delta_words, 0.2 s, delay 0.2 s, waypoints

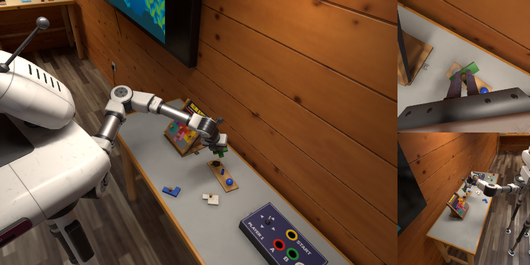R 164 863 880, 36 86 37, 92 -26 -30, 12. Base. Camera 1006, 5 66 75, 100 -8 0

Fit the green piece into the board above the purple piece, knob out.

R left 82 up 22 away 63 tipaway 1 ccw 8 tipright 9 close 12 B500500500
